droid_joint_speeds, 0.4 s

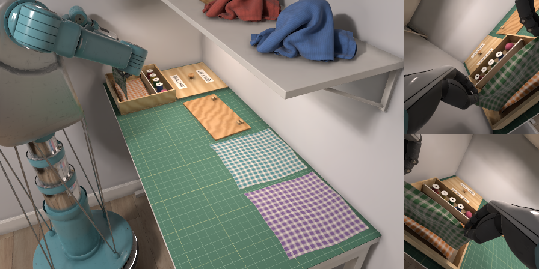R joints 59 0 -89 93 19 -101 110, 414 64 959, 4 9 -99, 94 -35 0, 0, tips 15 41 124, 22 54 125, 4 54 124. L joints 17 28 -12 111 27 -79 0, 479 257 972, 4 9 -100, -94 35 0, 0, tips 16 -41 123, 21 -55 124, 4 -54 125. Torso joints 421. Base. Camera -240 -1102 1587, 55 59 -59, 71 -70 -4

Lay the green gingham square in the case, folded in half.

[-0.08, -0.07, -0.13, 0.00, -0.12, -0.05, 0.14, 1.00, 0.000, 0.000, 0.000, 0.000, 0.000, 0.000, 0.000, 0.000, 0.000, -0.29, 0.06, 0.08, 0.13, -0.01, 0.20, -0.01, 1.00, 0.000, 0.000, 0.000, 0.000, 0.000, 0.000, 0.000, 0.000, 0.000, -0.001, 0.000, 0.000, 0.000]
